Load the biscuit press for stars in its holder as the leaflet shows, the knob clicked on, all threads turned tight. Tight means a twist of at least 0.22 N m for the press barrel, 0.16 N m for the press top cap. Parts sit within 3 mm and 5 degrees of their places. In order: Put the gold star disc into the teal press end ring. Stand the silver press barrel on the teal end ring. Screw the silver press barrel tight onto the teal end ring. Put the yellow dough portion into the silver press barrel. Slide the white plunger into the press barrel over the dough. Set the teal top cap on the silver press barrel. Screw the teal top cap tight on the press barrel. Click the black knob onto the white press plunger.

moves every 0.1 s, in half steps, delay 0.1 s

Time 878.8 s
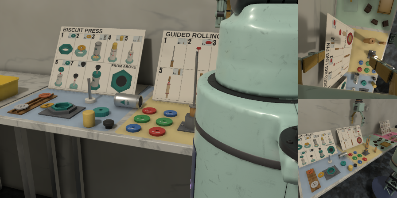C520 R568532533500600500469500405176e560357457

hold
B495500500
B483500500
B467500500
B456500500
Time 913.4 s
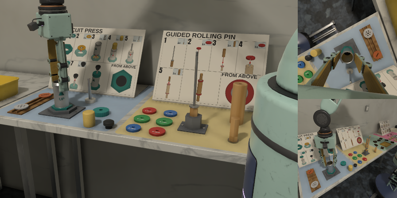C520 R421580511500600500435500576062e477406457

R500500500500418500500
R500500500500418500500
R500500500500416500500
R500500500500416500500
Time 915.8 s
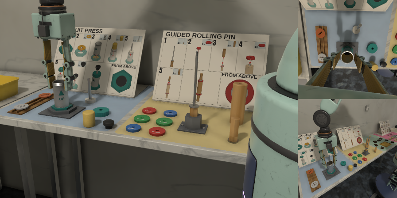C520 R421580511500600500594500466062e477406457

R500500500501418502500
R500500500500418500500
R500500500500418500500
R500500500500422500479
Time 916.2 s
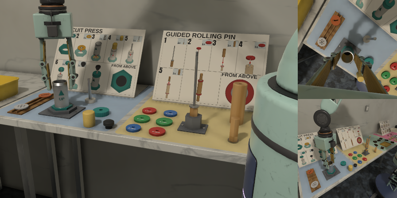C520 R421580511500600500597500525062e477406457

R500500500500452500500
R500500500500482500500
hold
hold
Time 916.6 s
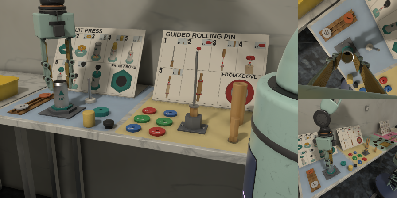C520 R421580511500600500585500553051e477406457

hold
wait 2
R500500500500534500500
R500500500500570500500
R500500500500586500500
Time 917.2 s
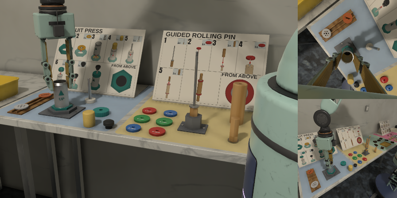C520 R421580511500600500589500545051e477406457

R500500500500584500500
R500500500500584500500
R500500500500584500500
R500500500500584500500
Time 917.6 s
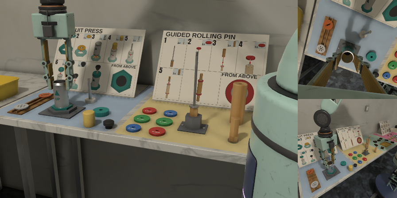C520 R421580511500600500599500484051e477406457

R500500500500584500500
R500500500500586500500
R500502500500586500500
R502502499500584500500
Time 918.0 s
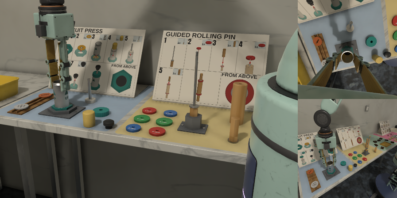C520 R421580511500600500571500429051e477406457

R502502499498584501500
R502502499498584501500
R500502500499584498500
R499502498499584498500
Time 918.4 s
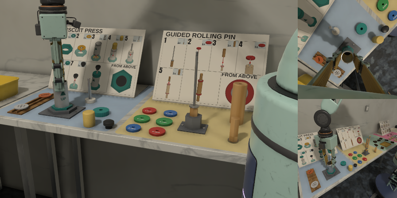C520 R421580511499600500516500401051e477406457

R500502500500584500500
R502502499498584501500
R502502499498586501500
R499502498500586500500
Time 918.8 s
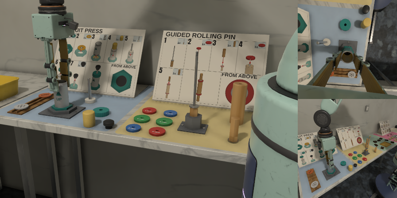C520 R421580511500600500456500410051e477406457

R499502498500584500500
R499502498500584500500
R500502500498586501500
R500502500498584501500
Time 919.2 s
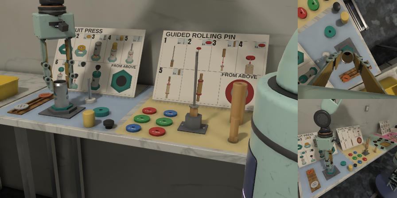C520 R421580511500600501412500453051e476406457

R500502500498584501500
R499502498500586500500
R499502498500586500500
R499502498500584500500
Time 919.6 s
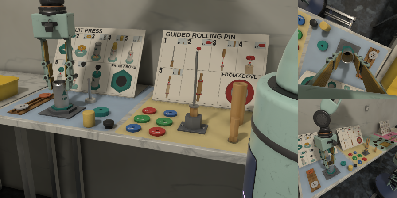C520 R421580511500600500401500514051e476406457

R500502500498584501500
R500502500498584501500
R500502500500584500500
R499500498500584500500
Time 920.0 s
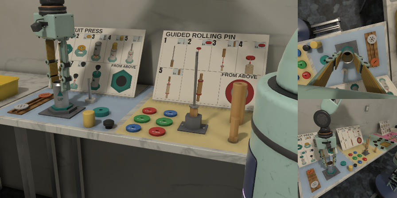C520 R421580511500600500427500569051e477406458

R499500498500586500500
R500502500498584501500
R500502500498584501500
R500502500500584500500
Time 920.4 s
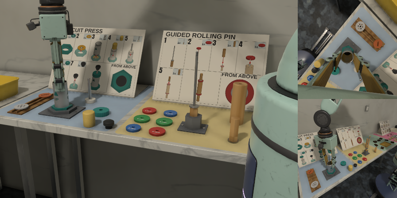C520 R421581511500600500481500598051e476406457

R499500498500582500500
R500500500500570500500
R500500500500552500511
R500500500500530500500
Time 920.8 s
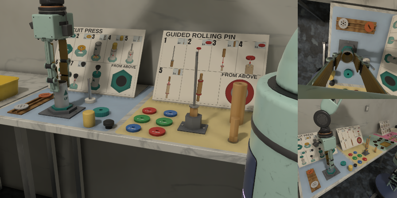C520 R421581511500600500538500593051e476406457

hold
hold
R498500501500492500500
R500500500500464500500
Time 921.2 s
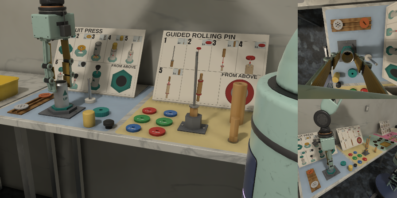C520 R421581511500600500550500587062e476406457

R500500500500434500500
R500500500500420500500
R500500500500416500500
R500500500500416500500
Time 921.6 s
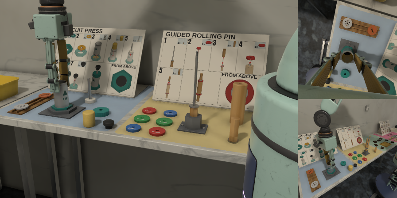C520 R421581511500600500512500599062e476406457

R500500500500416500500
R500500500500418500500
R500500500500418500500
R500500500500416500500
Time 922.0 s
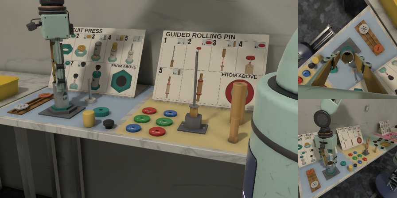C520 R421581511500600500453500588062e476406457

R500500500500416500500
R500502500500418500500
R500500500500418500500
R500500500500416500500
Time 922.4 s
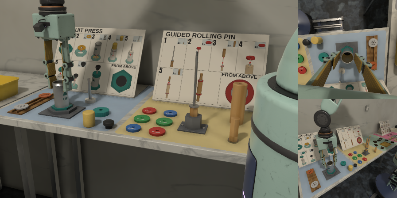C520 R421581511500600500411500545062e477406457

R500500500500416500500
R500500500500418500500
R500500500500418500500
R500500500500416500500
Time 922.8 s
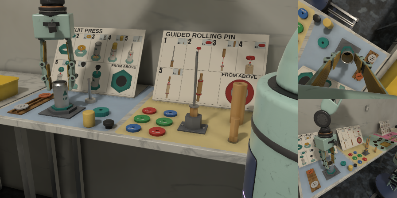C520 R421581511500600500401500485062e477406458

R500500500500422500479
R500500500500452500500
R500500500500482500500
hold
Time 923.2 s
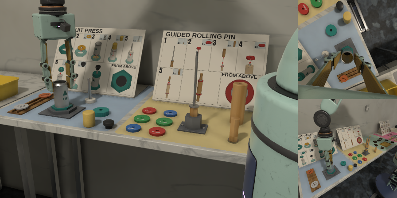C520 R421581511500600500421499438053e477406458

hold
hold
R500500500502534499500
R500500500502564499500
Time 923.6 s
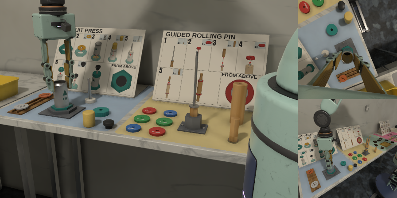C520 R421581511500600500421499439051e477406458

R500500500500578500500
R500500500500578500500
R500500500500580500500
R500500500499578498500
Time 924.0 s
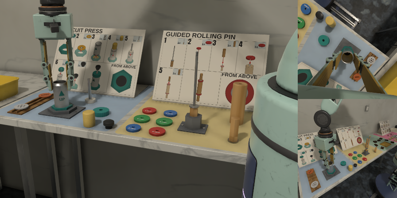C520 R421581511500600500400500491051e477406457

R500500500498578501500
R500500500498578501500
R500500500500580500500
R498500501499578498500
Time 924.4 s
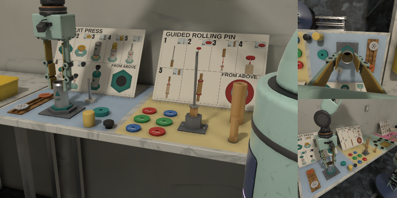C520 R421581511499600500412499547051e477406458

R498500501500578500500
R500500500500578500500
R500500500500580500500
R500500500500580500500
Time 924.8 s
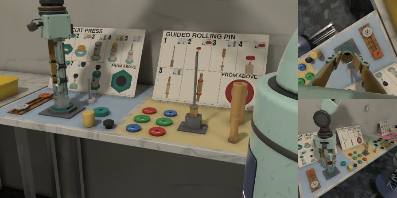C520 R421581511500600500452500587051e476406457

R498502501500580500500
R498500501500580500500
R501500502500580500500
R501500502501578502500
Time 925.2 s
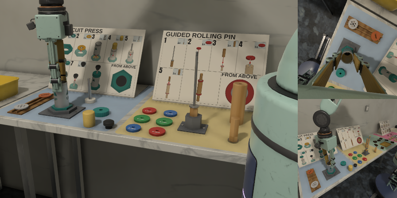C520 R421581511500600500507500600051e476407458

R501500502500566500500
R500500500500550500500
R498500501500528500500
R500500500
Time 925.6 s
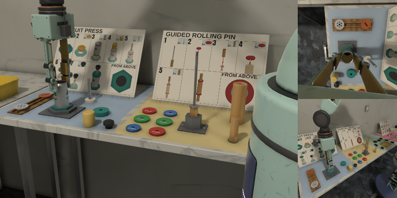C520 R421581511500600500548500588051e476407458

hold
R500500500500502500500
hold
hold
R500500500500502500513
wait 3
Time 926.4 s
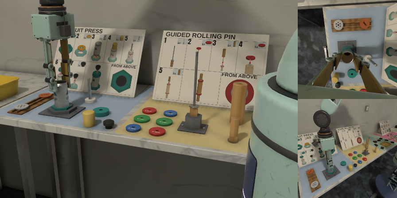C520 R421581511500600500549500587053e476406458

hold
hold
R500496500
R500476500500496500500
R503452497500488500494
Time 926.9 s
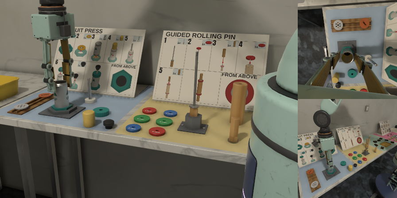C520 R421581511500600500549500587064e476406457

R520438479500472500500
R540444460500458500500
R558476442499450498500
R569508431499450498500
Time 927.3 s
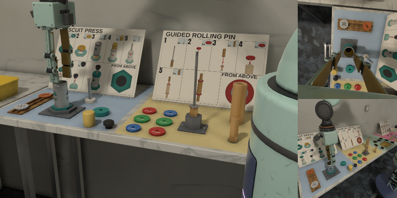C520 R425570507499600501532500595058e481396452

R573530425497450497500
R573528425497450499500
R571528426497448497500
R568530429498450496500
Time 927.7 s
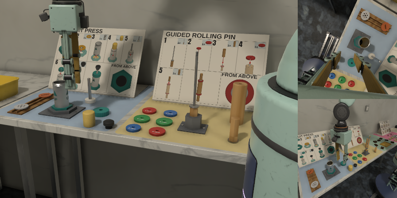C520 R440573492499600501496499600058e486388448

R553540444498456496500
R536550462497462497500
R518548482497474497500
R507534495497486497500
